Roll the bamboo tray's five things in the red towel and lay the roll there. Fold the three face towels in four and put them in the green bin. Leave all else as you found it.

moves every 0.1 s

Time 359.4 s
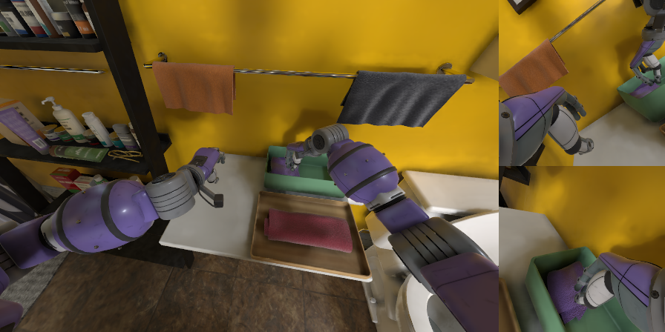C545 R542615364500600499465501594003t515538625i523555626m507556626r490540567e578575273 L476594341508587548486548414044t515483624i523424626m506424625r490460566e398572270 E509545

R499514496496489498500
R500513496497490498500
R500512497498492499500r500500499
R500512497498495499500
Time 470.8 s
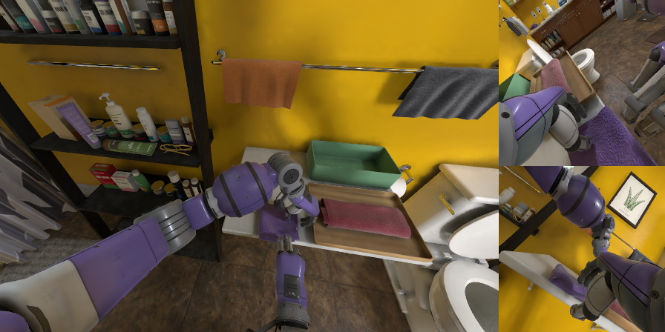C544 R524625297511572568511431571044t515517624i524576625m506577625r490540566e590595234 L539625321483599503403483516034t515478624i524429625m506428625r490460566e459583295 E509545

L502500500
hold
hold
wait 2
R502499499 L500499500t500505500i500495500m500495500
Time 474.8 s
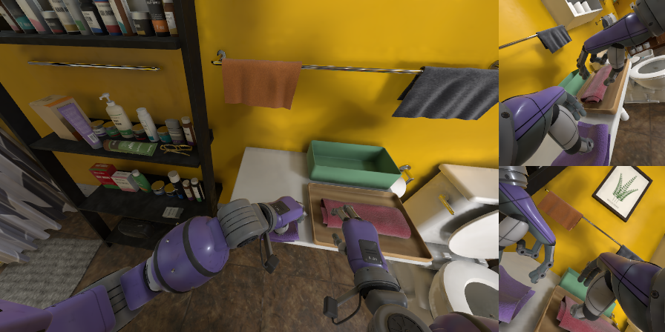C544 R559604307510575565512434574044t515517624i524576625m506577625r490540566e618563229 L530612311522596517423528442044t515483624i524424625m506423625r490460566e436601266 E509545

R510501515497500500500 L492502488506485493500
R509501515 L492503488507485493500
R509501514498500500500 L492503489508484493500
R510500514498500501500 L492504489508484493500e502507452
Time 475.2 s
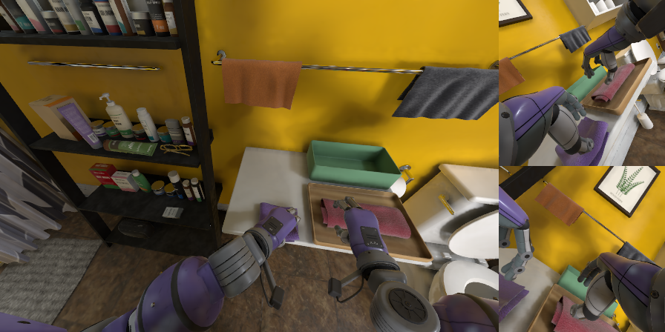C544 R563604313510577563512437576044t515517624i524576625m506577625r490540566e619561230 L526613306527591531442541430044t515483624i524424625m506423625r490460566e435605247 E509545

R512499514498499501500 L493504490508485494500
R513498513497499500500 L494505492508486495500
R515495511498500500500 L495507494508487496500
R517493510498500500500 L496509495508488497500
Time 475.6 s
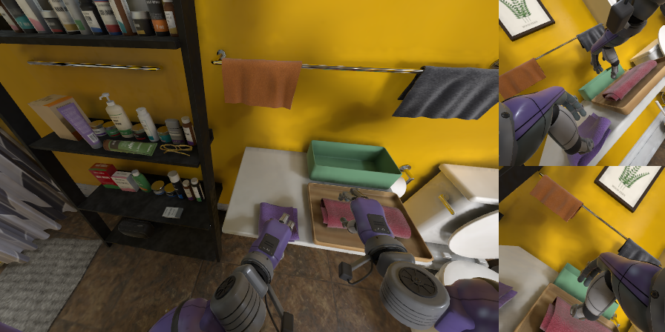C544 R569603318509579560513439578044t515517624i524576625m506577625r490540566e621556230 L524615304526585546460553425044t515483624i524424625m506423625r490460566e437606228 E509545

R518492509498500500500 L497510496508490497500e508497472
R519491509498500500500 L498511498507490497500e504497484
R519491509498500501500 L498511498507490497500e503498490
R520490509498500501500 L498511498508490497500e503499493
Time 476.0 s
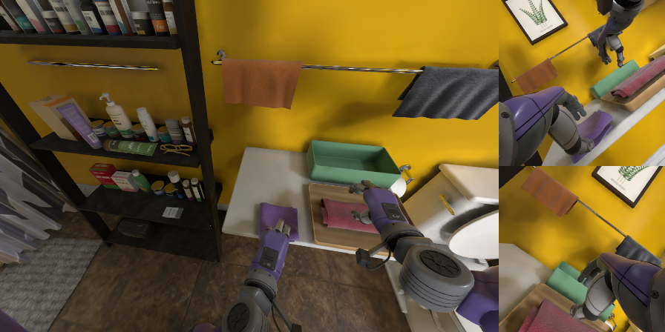C544 R577600322508581558513442580044t515517624i524576625m506577625r490540566e623550227 L523620303522578558473562427044t515483624i524424625m506423625r490460566e440605219 E509545

R520491508498500500500 L499511498508491498500e502500499
R520491508498500500500 L498510499507491498500e503501504
R519491509498500500500 L498510499507491498500e505501502
R517492507498500500500 L499510499506492499500e508502499
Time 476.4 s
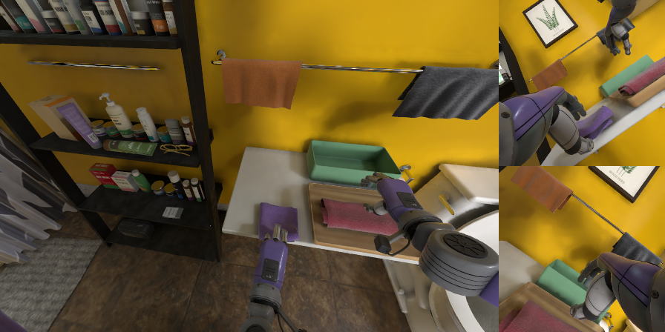C544 R584596325508583555513444582044t515517624i524576625m506577625r490540566e625544225 L522623303517572568483570430044t515483624i524424625m506423625r490460566e441605219 E509545

R514493506498500500500 L499507499506493499500
R510496504 L499505499504495499500
R506497503 L500503499502497499500
L500502500501499500500
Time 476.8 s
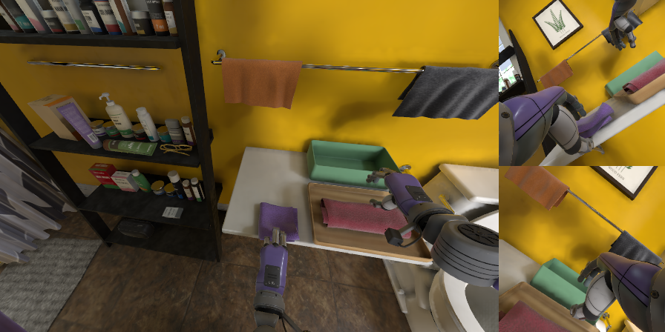C544 R589594327508584554513445583044t515517624i524576625m506577625r490540566e625542224 L521625302512567573490574434044t515483624i524424625m506423625r490460566e444605219 E509545

hold
R500500500
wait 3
L501502501
L501504503501500500500
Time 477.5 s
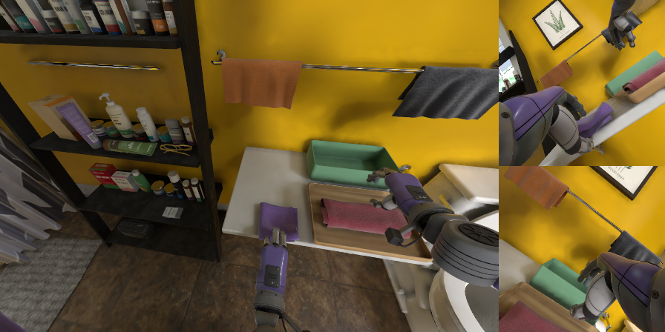C544 R589594327508584554513445583044t515517624i524576625m506577625r490540566e625542224 L521626302512567573489574434044t515483624i524424625m506423625r490460566e444606219 E509545

L502505505
L502506506502500500500
L502507506
L502506506501500500500
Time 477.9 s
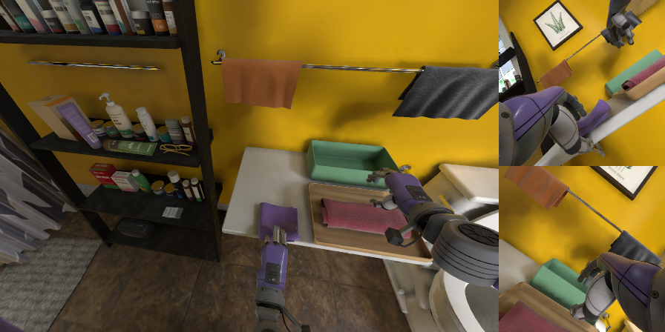C544 R589594327508584554513445583044t515517624i524576625m506577625r490540566e625542224 L522628305512565575489576436044t515483624i524424625m506423625r490460566e445606222 E509545

L502505507
L501504506501500500500
L501503504
L501501503
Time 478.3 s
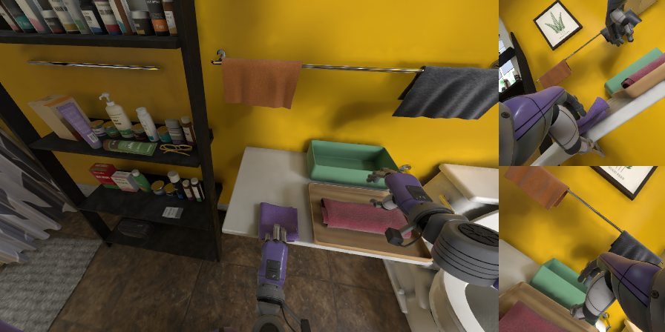C544 R589594327508584554513445583044t515517624i524576625m506577625r490540566e625542224 L523630307512564576490577437044t515483624i524424625m506423625r490460566e446607224 E509545

hold
L500500501
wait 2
Lt500494500i500505500m500505500
hold
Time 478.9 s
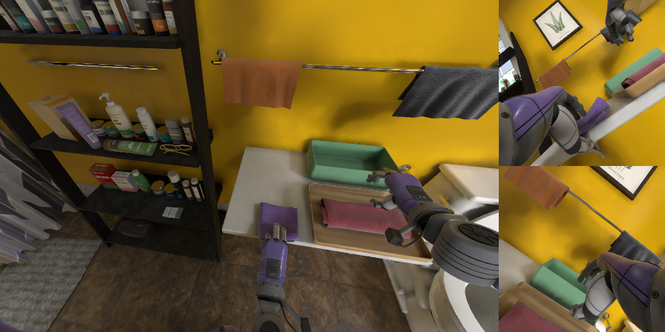C544 R589594327508584554513445583044t515517624i524576625m506577625r490540566e625542224 L523630308512564576489577437042t515482624i524425625m506424625r490460566e446607225 E509545

L500500501t500494500i500505500m500505500
Lt500496500i500505500m500505500
Lt500496500i500505500m500505500
Lt500496500i500505500m500505500
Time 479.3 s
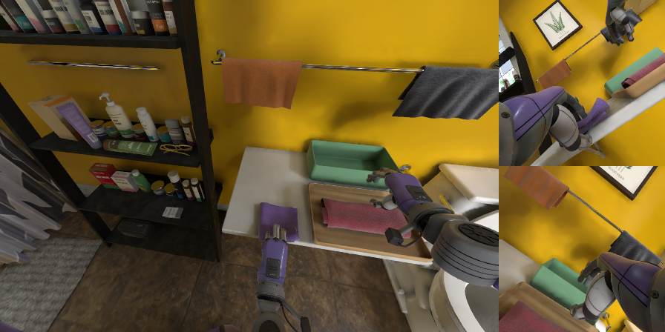C544 R589594327508584554513445583044t515517624i524576625m506577625r490540566e625542224 L523630308512564576489577437028t515475624i524432625m506431625r490460566e446607225 E509545

Lt500496500i500505500m500505500
Lt500496500i500505500m500505500
Lt500496500i500506500m500505500
Lt500496500i500506500m500506500
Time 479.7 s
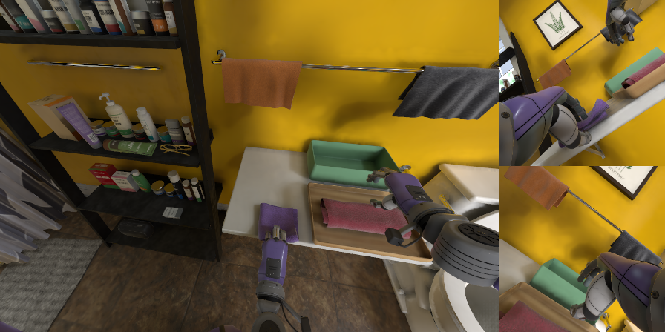C544 R589594327508584554513445583044t515517624i524576625m506577625r490540566e625542224 L523630308512564576489577437019t515470624i524437626m506436626r490460566e446607225 E509545

Lt500496500i500507500m500506500
Lt500495500i499508499m500507499
Lt500495500i499509499m500508499
Lt500494500i499509499m500509499
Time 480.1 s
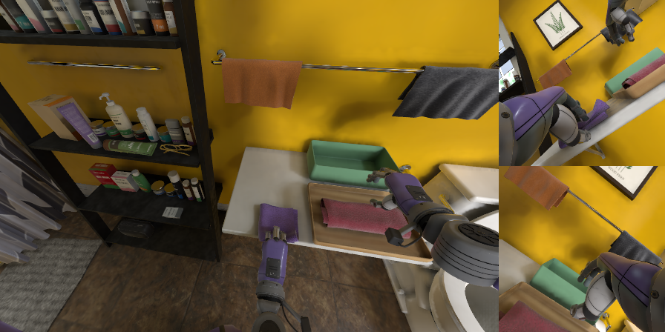C544 R589594327508584554513445583044t515517624i524576625m506577625r490540566e625542224 L523629308512564576490577437013t515468625i524441627m507439627r490460566e446607225 E509545

Lt500496499i499505498m500504498
Lt500488497i498509497m499509496r500500499
Lt501481494i497512496m499512494r500500497
Lt502477492i497515495m499514494
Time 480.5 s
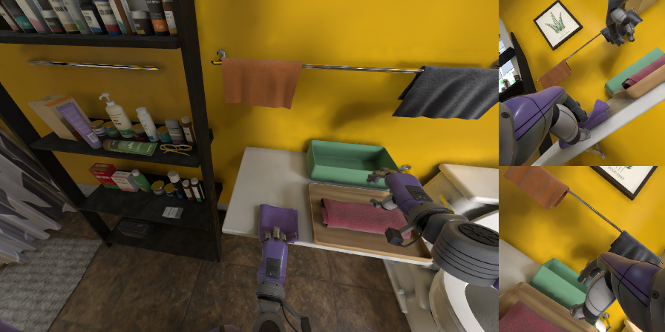C544 R589594327508584554513445583044t515517624i524576625m506577625r490540566e625542224 L523629308512564576490577437008t516465625i524443627m507441627r490460564e446607225 E509545

Lt501483495i498512496m499512495r500500497
L500501501t501485495m499510495r500500497
Lt501484495m499511495
L501501502t501483494i497512496r500500497
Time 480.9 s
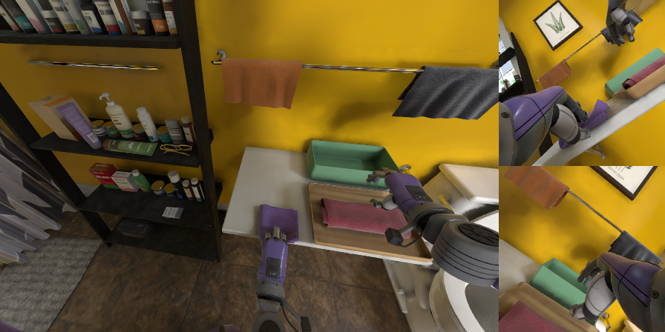C544 R589594327508584554513445583044t515517624i524576625m506577625r490540566e625542224 L523629308512564576490577437007t516465625i525443627m507442627r490460561e446607225 E509545

L501500502t501481494m498512495
L500500503t501480493i496513495m498512494r500499498
L500500503r500499498
L500500504i497513495m499512494
